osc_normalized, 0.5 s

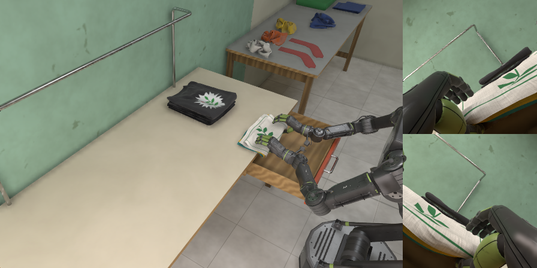R 628 -148 813, 84 7 -54, 54 4 84, 50, tips 15 14 124, 21 79 126, 4 79 126, -13 80 122, -28 82 109. L 633 48 814, 84 -7 -54, -54 5 -84, 51, tips 15 -13 124, 21 -79 126, 4 -79 125, -13 -80 122, -28 -82 109. Base. Camera 205 1360 1968, 40 -66 -63, -84 -54 3

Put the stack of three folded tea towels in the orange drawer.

[-0.020, -0.003, 0.039, 0.000, 0.000, 0.000, 0.30, 0.002, 0.048, 0.001, 0.000, -0.065, 0.000, 0.000, -0.059, 0.000, 0.000, -0.058, 0.000, -0.001, -0.059, 0.000, -0.021, 0.001, 0.037, 0.000, 0.000, 0.000, 0.29, 0.002, -0.047, 0.001, 0.000, 0.063, 0.000, 0.000, 0.059, 0.000, 0.000, 0.058, 0.000, -0.001, 0.072, 0.001, 0.000, 0.000, 0.000]
